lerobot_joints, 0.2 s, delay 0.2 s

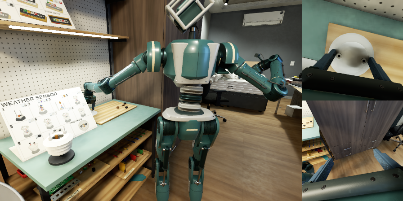R joints -42 41 79 114 113 -89 116, 265 -490 342, 70 48 -53, 66 -72 22, 110. L joints -2 56 16 56 -130 71 21, 314 716 40, 11 18 -98, 83 -55 -1, 89. Torso joints 489. Base. Camera -868 270 504, 95 -5 -31, -5 -100 1
{"right_j1.pos": -41.9, "right_j2.pos": 41.0, "right_j3.pos": 78.6, "right_j4.pos": 113.6, "right_j5.pos": 113.3, "right_j6.pos": -88.7, "right_j7.pos": 115.9, "right_grip.pos": 100, "left_j1.pos": -1.7, "left_j2.pos": 56.1, "left_j3.pos": 16.5, "left_j4.pos": 56.3, "left_j5.pos": -130.4, "left_j6.pos": 70.9, "left_j7.pos": 20.9, "left_grip.pos": 81, "t1.pos": 489.0, "forward.pos": 0.0, "left.pos": 0.0, "turn_left.pos": 0.0}

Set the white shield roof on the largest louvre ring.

{"right_j1.pos": -41.9, "right_j2.pos": 41.0, "right_j3.pos": 78.6, "right_j4.pos": 113.6, "right_j5.pos": 113.3, "right_j6.pos": -88.7, "right_j7.pos": 116.0, "right_grip.pos": 100, "left_j1.pos": -1.8, "left_j2.pos": 56.1, "left_j3.pos": 16.5, "left_j4.pos": 56.4, "left_j5.pos": -130.3, "left_j6.pos": 70.9, "left_j7.pos": 20.9, "left_grip.pos": 69, "t1.pos": 488.9, "forward.pos": 0.0, "left.pos": 0.1, "turn_left.pos": 0.0}
